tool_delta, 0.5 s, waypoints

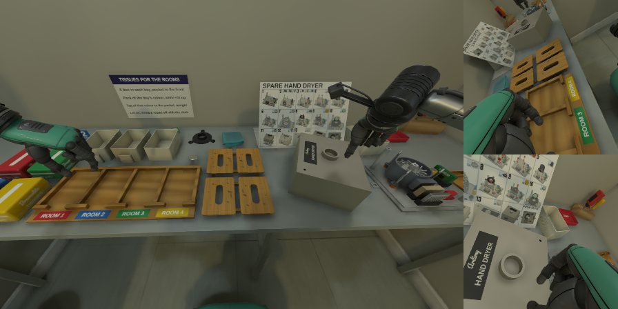R 346 285 345, 0 100 0, 68 0 73, 15, tips 15 26 124, 15 67 126, 6 44 74, -10 40 66, -21 39 60. L -377 286 264, 1 100 -1, -95 1 -30, 26, tips 15 -19 124, 15 -75 125, 7 -43 74, -10 -40 66, -21 -39 59. Base. Camera 480, 0 66 75, 100 -1 0

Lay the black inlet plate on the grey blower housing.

R499501501500500500501t500500500i500500500m500500499r500500500l500500500 L501498499500500500501t500500500i500500500m500500499r500500499l500500499 B540535500
